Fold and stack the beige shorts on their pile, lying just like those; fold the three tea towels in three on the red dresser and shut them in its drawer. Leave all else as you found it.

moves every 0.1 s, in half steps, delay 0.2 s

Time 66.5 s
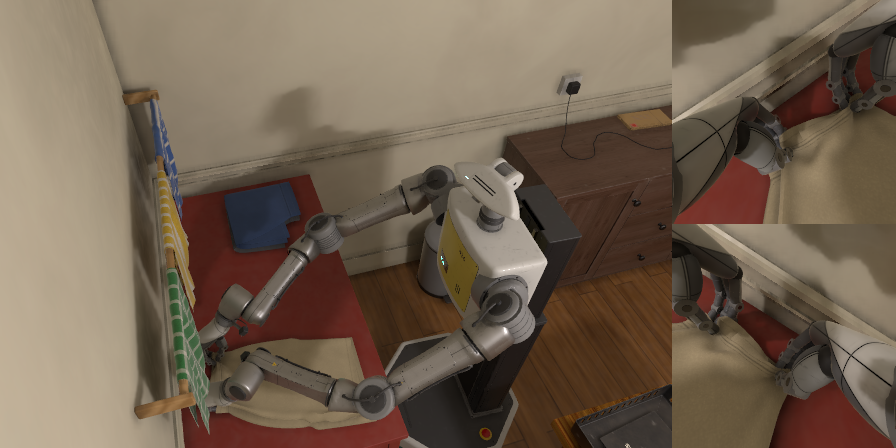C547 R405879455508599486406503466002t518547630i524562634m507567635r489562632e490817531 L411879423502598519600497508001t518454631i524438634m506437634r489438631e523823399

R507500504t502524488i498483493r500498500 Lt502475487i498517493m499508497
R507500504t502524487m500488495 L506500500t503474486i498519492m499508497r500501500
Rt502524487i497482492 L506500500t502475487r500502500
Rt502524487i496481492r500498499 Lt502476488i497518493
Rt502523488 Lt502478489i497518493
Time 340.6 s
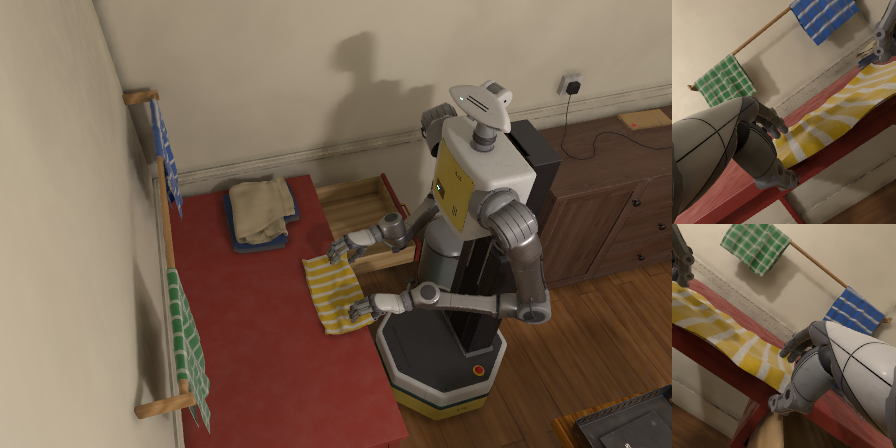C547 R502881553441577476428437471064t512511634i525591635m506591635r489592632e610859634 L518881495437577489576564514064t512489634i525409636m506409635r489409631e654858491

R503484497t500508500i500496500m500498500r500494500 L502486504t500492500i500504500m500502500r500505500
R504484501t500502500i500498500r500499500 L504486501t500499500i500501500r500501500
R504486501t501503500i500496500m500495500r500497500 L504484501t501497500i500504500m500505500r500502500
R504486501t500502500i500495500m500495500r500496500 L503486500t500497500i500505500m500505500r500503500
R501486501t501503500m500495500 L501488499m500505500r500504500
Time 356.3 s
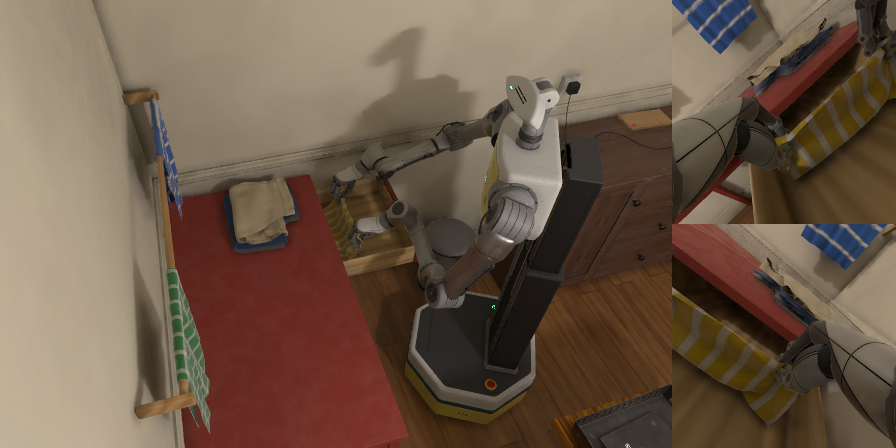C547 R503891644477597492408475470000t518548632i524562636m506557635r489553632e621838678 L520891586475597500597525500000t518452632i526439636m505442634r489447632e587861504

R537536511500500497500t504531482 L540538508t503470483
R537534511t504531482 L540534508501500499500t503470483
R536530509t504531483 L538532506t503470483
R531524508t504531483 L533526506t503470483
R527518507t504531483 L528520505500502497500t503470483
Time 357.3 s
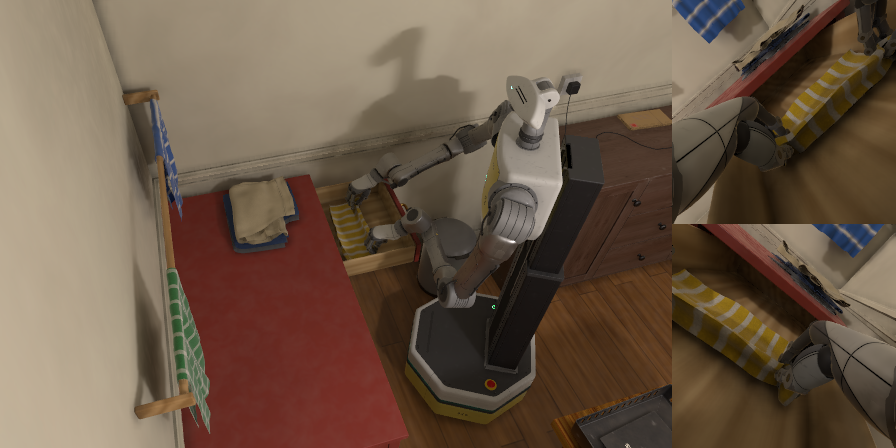C547 R519906648478597493408477469000t518548632i524562636m506557635r489553632e635841678 L536906591477597500597523500000t518452632i526439636m505442634r489447632e597863506

Rt504531483 Lt503470483
Rt504531482 Lt503470483
Rt504531482 Lt503470483
Rt503530484i497475489 Lt503471484i494523489
R504498501t502519491i498482493m500494497r500503500 L506502497t501482491i496516493m501506497r500497500
R507502501t500503499i500493497m500500499r500506500 L508504497t499499500i497506498m501500500r500493500
R510504501501500499500t498489502i501502499m500507501r500508500 L511506497501500499500t498512502i497496499m501493501r500492500
R513502501501500496500t498492502i500499499m500503501 L516504498501500496500t498510503i498500499m501497501r500494500
R517500502503500491500t498488502i499502499m501506501r500507500 L517502500501500493500t498513502i499496499m501494500r500493500
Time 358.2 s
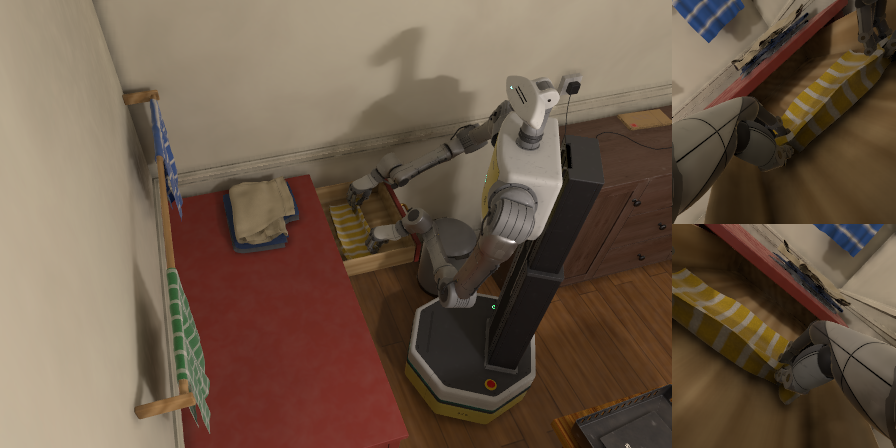C547 R520907649478597493408477469000t518548632i525562637m506558635r489555632e636841678 L537906591478597500597522500000t518452632i527439636m506441634r489444631e598864506

R520500502504500490500t499495501i500501500m500502500r500504500 L520500502500500492500t499505501i500498500m500498500r500496500e503500506
R521498504504500490500t499495500i500505500m500505500r500506500 L521498504500500489500t499505500i500495500m500495500r500494500e503500508
R523496505503500489500t499496500i500506500m500505500r500506500 L523498505500500486500i500496500m500496500r500496500e506500511
R523496505503500489500 L523498505500500489500
R521496504504500490500 L523496505501500490500r500498500
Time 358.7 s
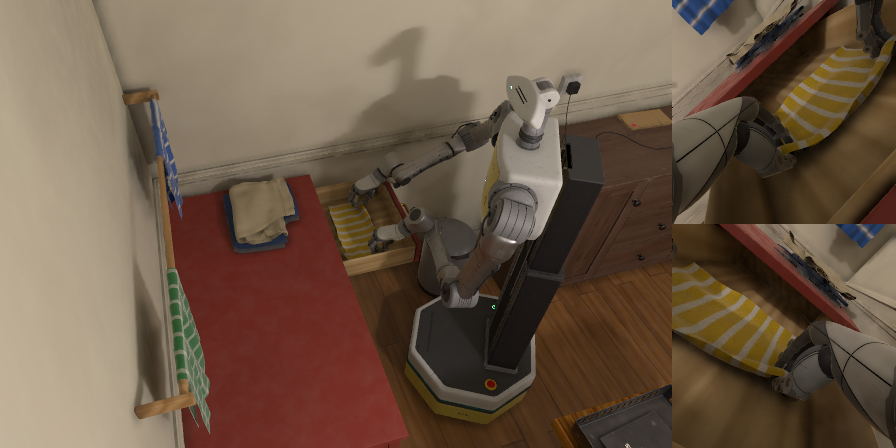C547 R525908650485599495406485469012t516536635i525564635m506564635r489565632e638839680 L541907591484599500599516500014t516465635i525435635m507434635r489434631e600864507

R520496502504500490500 L523496505501500490500
R521496504503500491500 L521496504500500492500
R518496501503500494500 L517496502498500493500
R516494501501500496500 L514494503500500494500
R510488501 L511488503
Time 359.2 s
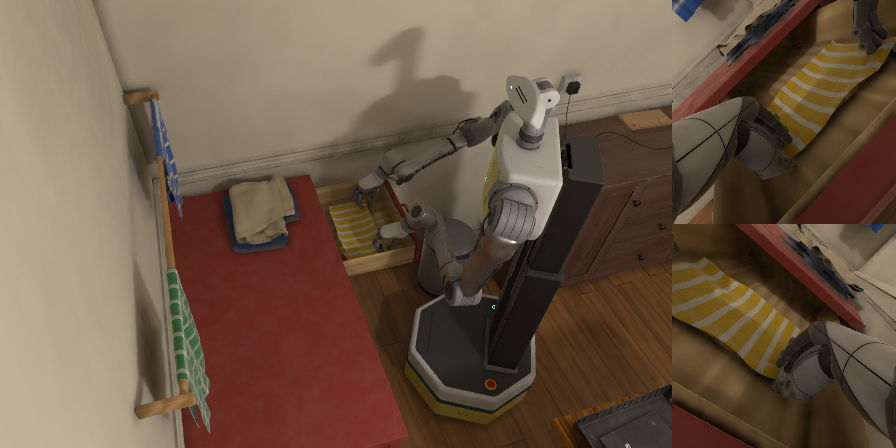C547 R531907652494600498405494469020t516533635i525569635m507569636r489570632e639836684 L548907593494600500600506500020t516467634i525432635m507431635r489431631e603864509

R507478501t500499499i500501500m500501499r500501500 L507478501t500501500i500498500m500499500r500499500
R501464499 L501466499500500503500
R497452497499500504500t500499500m500501500e500478520 L497452494500500506500t500502500i500497500m500498500r500498500
R494438497497500509500t500497500i500502500m500502500r500502500 L494440494500500508500t500503500m500498500r500498500
R493430496496500513500t499497500i500503500m500503500r500503500 L493430493499500513500m500498500r500498500e483496503
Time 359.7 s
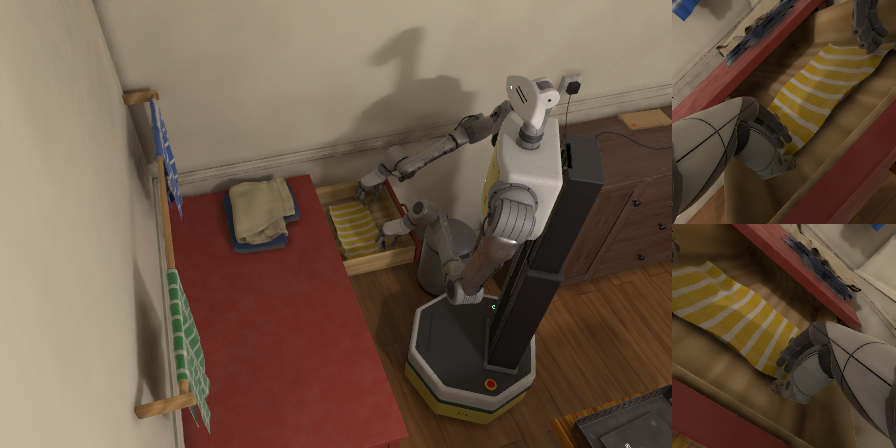C547 R533903652496600499405496469021t516532634i525569635m507569635r489570632e640834686 L550903594496600500600504500021t516468634i525431635m507430635r489430631e604864510

R491424495496500516500t499495500i500505500m500505500r500504500 L491424495500500517500t499504499i500496500m500496500r500496500e480496503
R491430495496500516500 L491432495500500517500t499503500e482496505
R496458496496500510500i500502500 L496462496
L500488497
hold
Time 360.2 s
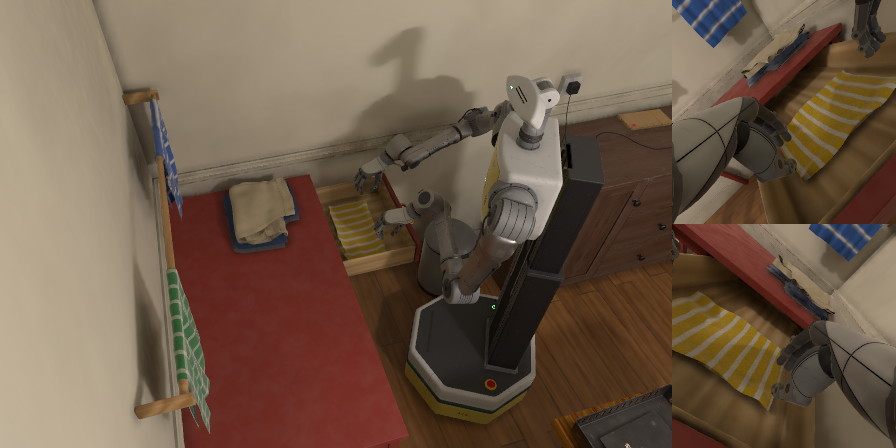C547 R530885652485599496406484469031t515527634i525574635m507574635r489574632e644829691 L547885593484599501599516500030t515472634i525426635m507426635r489426631e601864510

hold
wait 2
R500498497
hold
R501498496
hold
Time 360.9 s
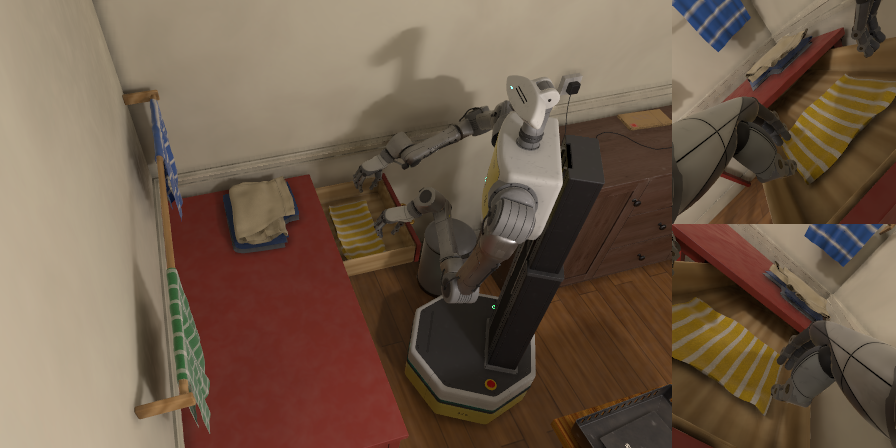C547 R530884651483598494406482470032t515526634i525575635m507575635r489575632e644828691 L547884593483599500599517500032t515473634i525425635m507425635r489425631e600864510

hold
R500488497500500503500i500501500r500501500 L498490493500500503500
R500478497499502504500t500498500i500502500m500502500r500502500 L495480487500502506500t500502500i500499500m500498500r500499500
R500466494497504509500r500503500 L491468478500504511500i500498500r500498500
R500454492497506514500 L488458469500506514500i500499500
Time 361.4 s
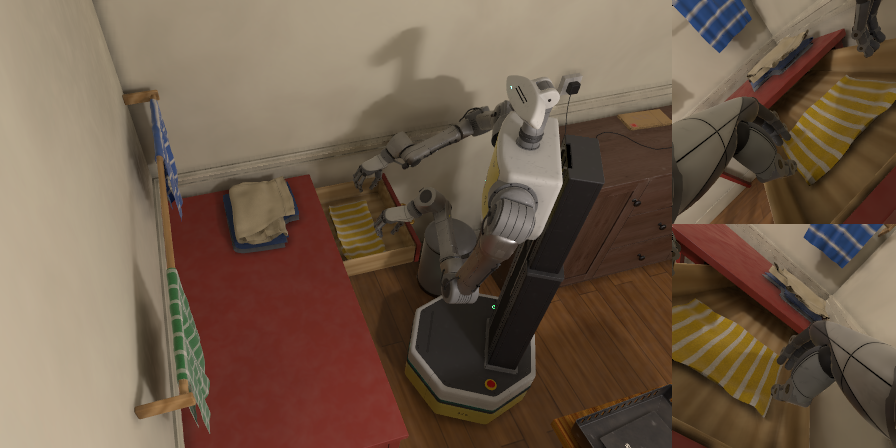C547 R530882651482598494407481470033t515526634i525575635m507575635r489575632e644829691 L547882592482598500598518500032t515473634i525425635m507425635r489425631e600864510

R498440487496508518500t499497500i500503500m500503500r500503500 L484444459502508518500t499504500i500496500m500496500r500496500
R498428484496510521500t500498500i500502500m500502500r500501500 L476432450503510523500t500502500i500499500m500499500r500498500e463496446
R498422479495512526500t499495500i500505500m500505500r500504500 L472426443502512527500t499504499i500496500m500496500r500496500e458490434
R500420477493512527500t500499500i500501500m500501500r500501500 L469424437501512528500t500501500i500499500m500499500r500499500e457486426
R501424476494512530500t499496500i500504500m500504500r500504500 L466426434503512531500t499504500i500496500m500496500r500496500e460480417
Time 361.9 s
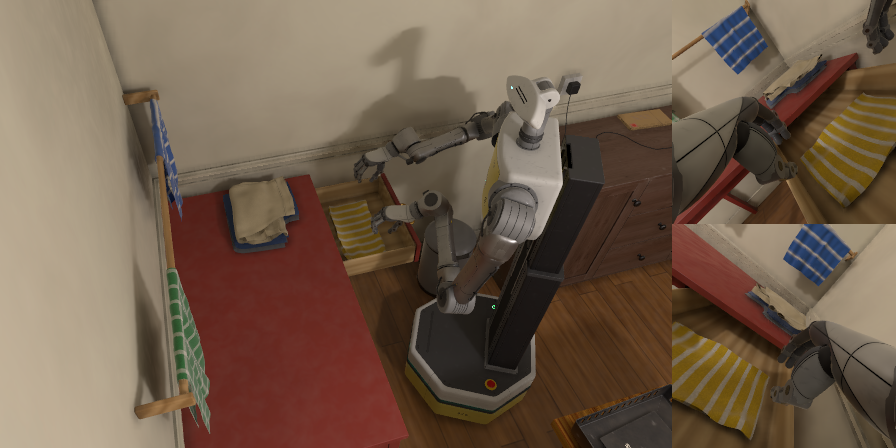C547 R528867649467594493409466477039t514523634i525579635m507579635r489579632e650832688 L541868582466594504594534493039t514477634i525422635m507422635r488421632e595863500

R504430473496512533500t500499500i500501500m500501500r500501500 L465432433506512531500t500502500i500498500m500498500r500499500e463476406
R505432472498514534500t499495500i500504500m500504500r500505499 L463434431508512532500t499505500i500495500m500495500r500495500e464468396
R506436467499514535500t500499500i500501500m500501500r500501500 L462436430509514534500t500501500i500499500m500499500r500499500e468460389
R506440465499514535500t499496500i500504500m500504500r500504500 L459440430509514534500t499504500i500496500m500496500r500496500e474450383
R508442463499514535500t500499500i500501500m500501500r500501500 L457442429509514534500t500501500i500499500m500499500r500499500e479438380
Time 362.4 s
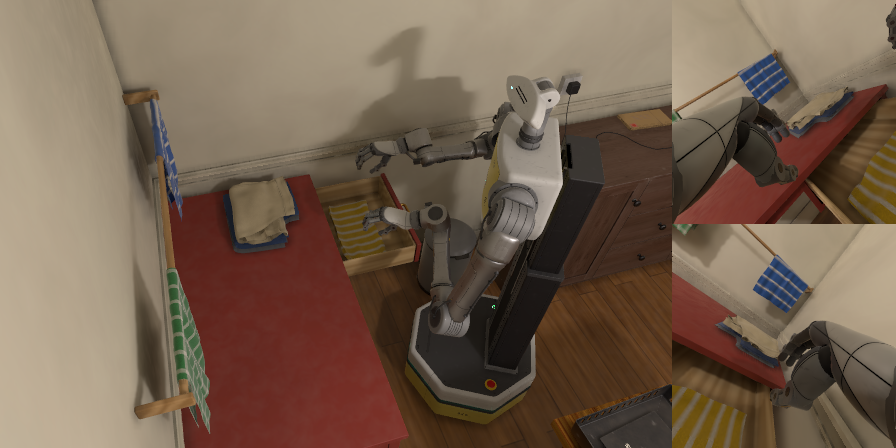C547 R528847642441581494420441490049t513518634i525583635m507583635r489584631e658845673 L531848565442580513579560485049t513482634i525417635m507417635r488416632e585858477

R510446460499514535500t499496500i500504500m500504500r500504500 L456444427511514535500t499505500i500495500m500495500r500495500e483428379
R510448457498514537500t500499500i500501500m500501500r500501500 L456448427511514535500t500501500i500499500m500499500r500499500e489422384
R510456457499512535500t499496500i500504500m500504500r500504500 L456456430509512531500t499504500i500496500m500496500r500496500e495420398
R510464460499512530500t500499500i500501500m500501500r500501500 L458462437509512528500t500501500i500499500m500499500r500499500e500422414
R509472467499510524500t499496500i500504500m500504500r500504500 L465470450508510524500t499504500i500496500m500496500r500496500e500432434
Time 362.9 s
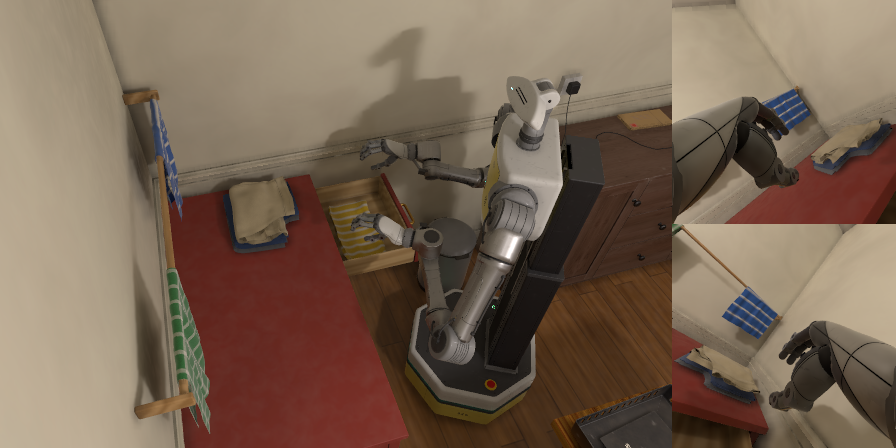C547 R529832633418558502442418499055t513515634i525586635m507587635r489587632e662861642 L518833547423557527555582483056t513485634i525413635m507413635r488413632e580841445

R507478473499508521500t500499500i500501500m500501500r500501500 L474476461505508518500t500501500i500499500m500499500r500499500
R505486483499504516500t499496500i500504500m500504500r500504500 L481484474503504514500t499504500i500496500m500496500r500496500
R505492489499502510500t499493500i500507500m500506500r500507500 L488490483503502508500t499506500i500494500m500494500r500493500
Rm500507500 L496494493502502504500t499507500i500493500m500494500
hold
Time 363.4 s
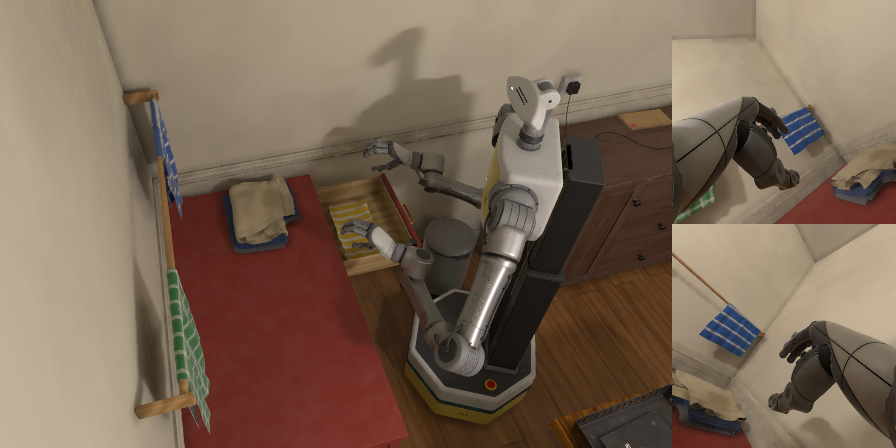C547 R531825626409542508459409503063t512511634i525591635m507591635r489591632e664864614 L510826536416542535538591484064t512489634i525409635m507409635r488408632e580825429

hold
hold
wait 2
R503498503 L503498503
hold
L503496503
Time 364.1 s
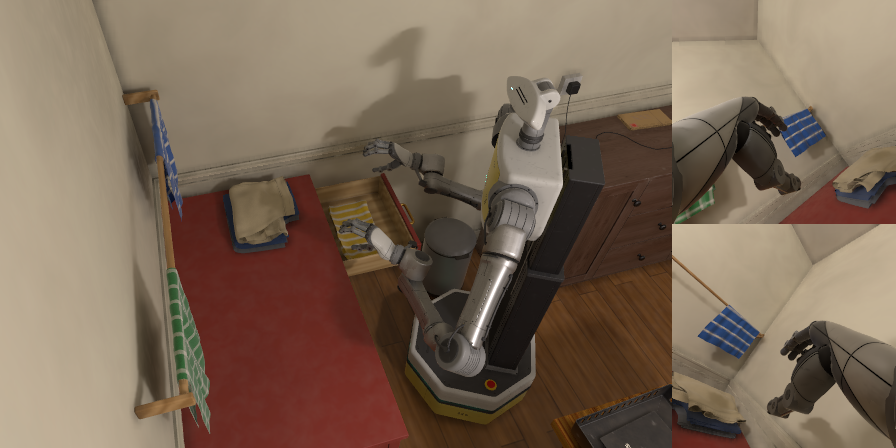C547 R531825625409541508460409504075t511506634i525596635m507597635r488597632e664864611 L510825535416541536537591484075t511495634i525403635m507404635r488403632e580824428

R503500503
hold
hold
Le517518505
L503498503e550548515
Le577570527
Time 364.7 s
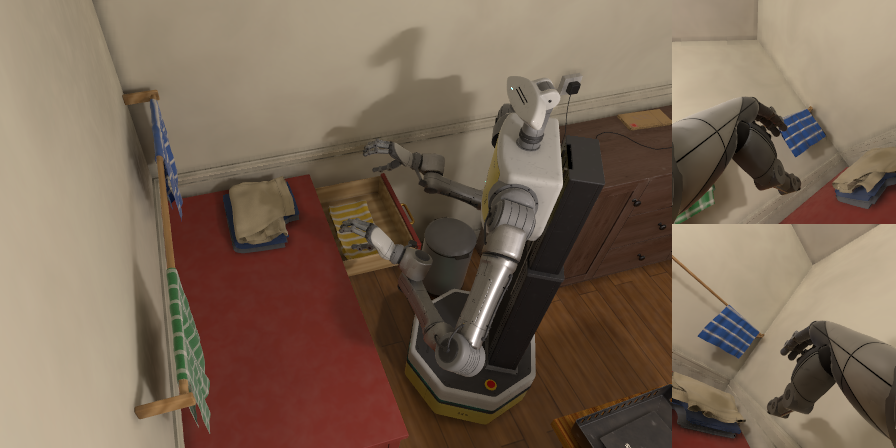C547 R531825626409541508460409504075t511506634i525596635m507597635r488597632e664864612 L510825535416541536537591484075t511495634i525403635m507404635r488403632e580824428

Le587578539
Le590578550
Le589574560
Le588570573
Le584566583
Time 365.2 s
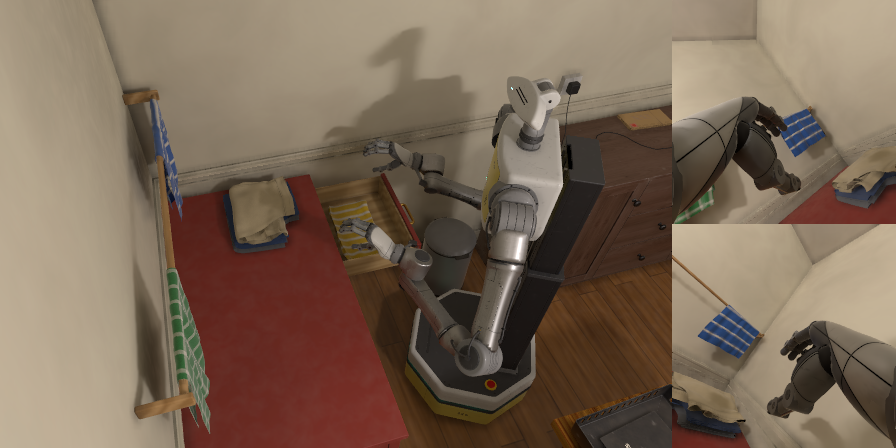C547 R531825626409541508460409504075t511506634i525596635m507597635r488597632e664864612 L510825536416541536538591484075t511495634i525403635m507404635r488403632e599841436

Le578560592
Le568550593
L501498501e557538588
Le541526570
hold
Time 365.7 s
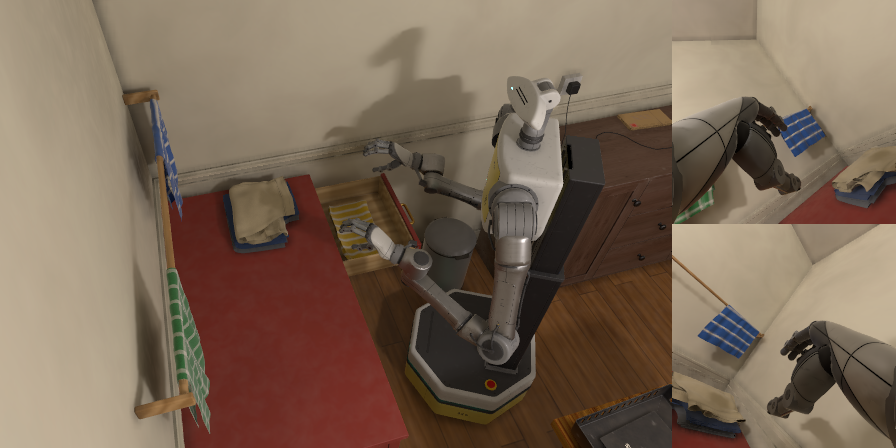C547 R531825626409541508459409504075t511506634i525596635m507597635r488597632e664864612 L510825536416541536538591483075t511495634i525403635m507404635r488403632e620857458

R503498500 L503498500
hold
hold
hold
B502503503
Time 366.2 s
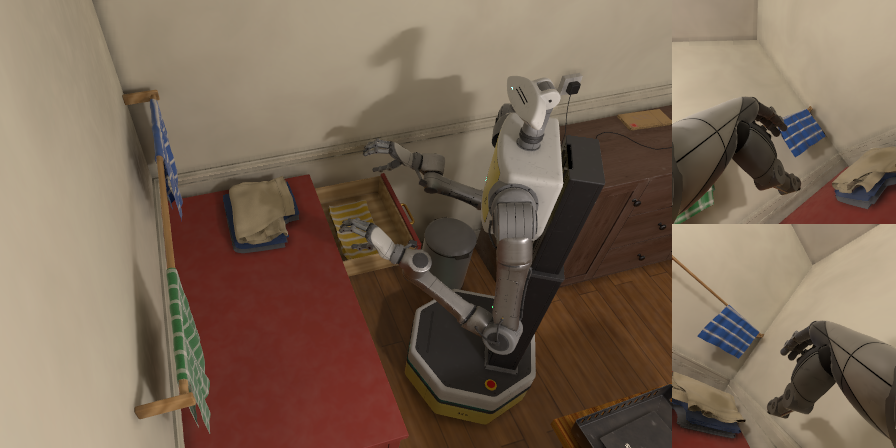C547 R531825626409541508459409504075t511506634i525596635m507597635r488597632e664864612 L510825536416541536537591484075t511495634i525403635m507404635r488403632e625860466

B506510509
B512518517
B518527526
B523535533
B527542540
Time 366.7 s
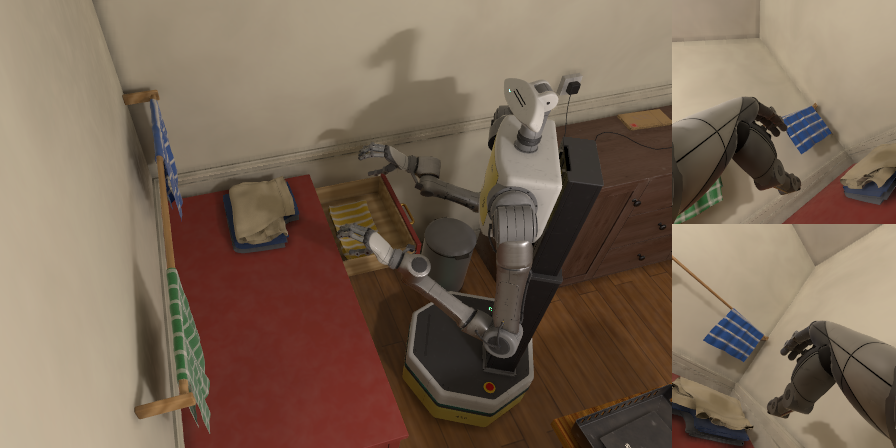C547 R524825618409540505460409502075t511506634i525596635m507597635r488597632e659864609 L506825527415541533538591485075t511495634i525403635m507404635r488403632e624860463

B531548545
B533553550
B535556553
B536558554
B536558554
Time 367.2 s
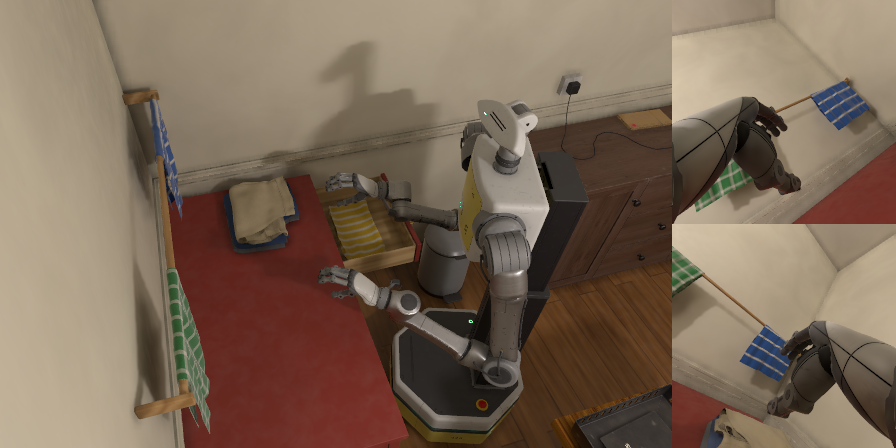C547 R494826574409541490460409496075t511506634i525596635m507597635r488597632e631864590 L491825482411541518540591491075t511495634i525403635m507404635r488403632e619860440

B535556553
B533553550
B531549546
B527544541
B523537535
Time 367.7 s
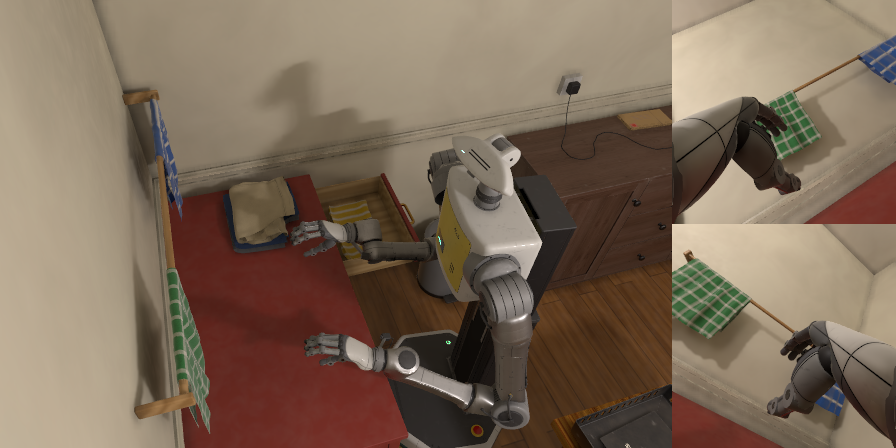C547 R469825517413541472461409488075t511506634i525596635m507597635r488597632e600864559 L484825426409541501541591500075t511495634i525403635m507404635r488403632e618860410

B519529527
B514520519
B508511511
hold
hold
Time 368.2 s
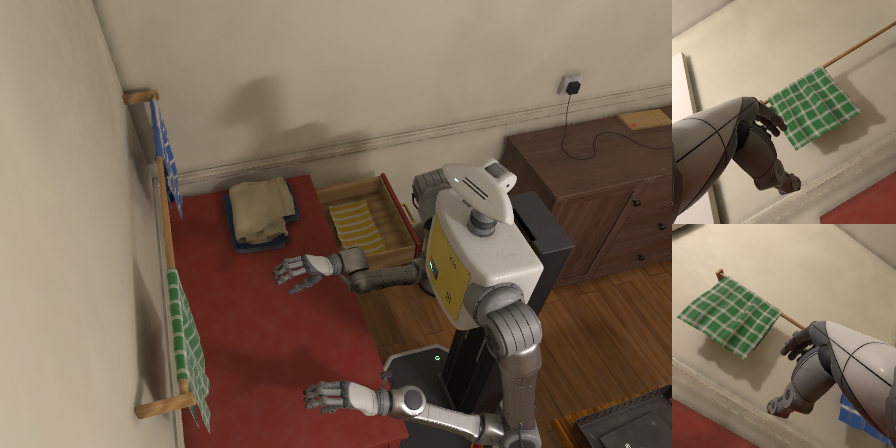C547 R460825485416541463463409484075t511506634i525596635m507597635r488597632e584864538 L485825395409541491541591504075t511495634i525403635m507404635r488403632e620860392

hold
hold
hold
hold
hold
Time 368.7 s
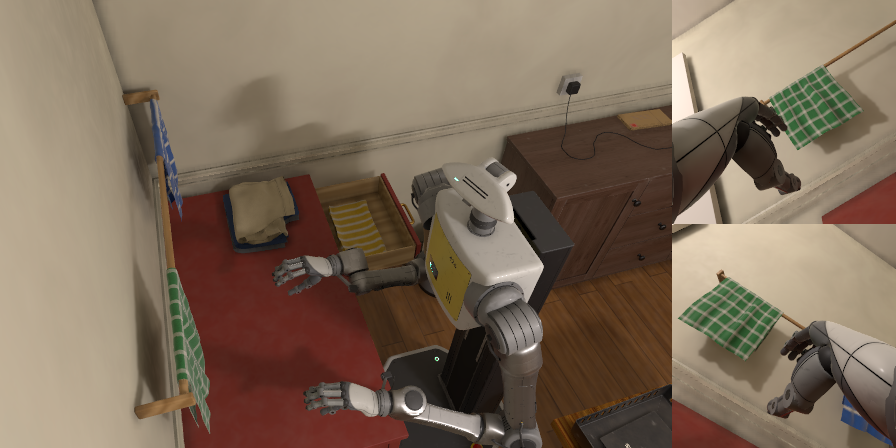C547 R460825484416541463463409484075t511506634i525596635m507597635r488597632e583864537 L485825395409541491541591504075t511495634i525403635m507404635r488403632e620860391

hold
Le500496486
Le498488456
Le496476429
Le492466410
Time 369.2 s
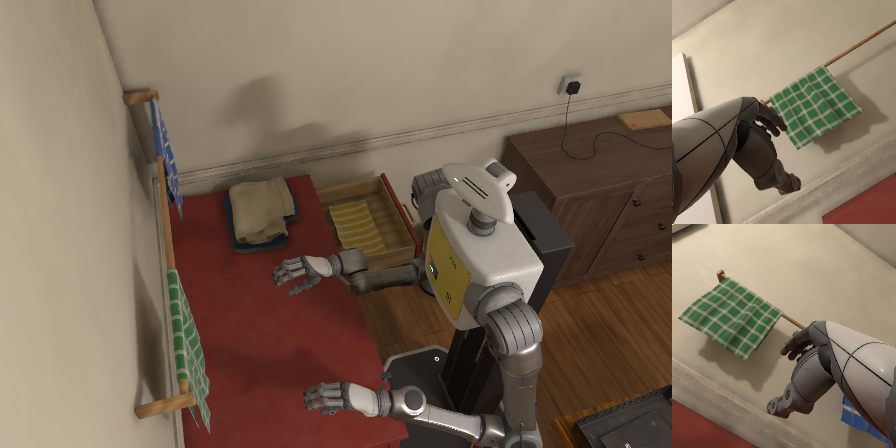C547 R460825485416541463463409484075t511506634i525596635m507597635r488597632e583864537 L485825395409541491541591504075t511495634i525403635m507404635r488403632e620860390

Le485458400
Le479450397
Le471444397
Le465438403
Le459436410
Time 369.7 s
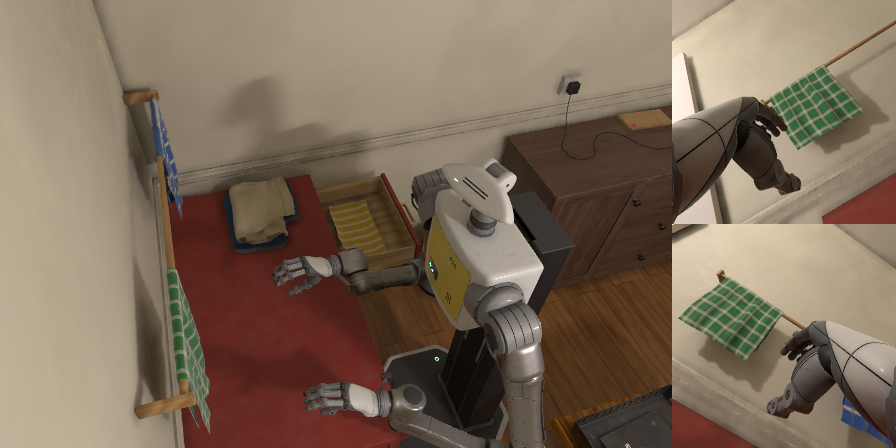C547 R460825484416541463463409484075t511506634i525596635m507597635r488597632e583864537 L485825395409540491540591504075t511495634i525403635m507404635r488403632e617851367

Le463446431
Re489500520
Re482498536
Re481498540 L502498504
Re480498539
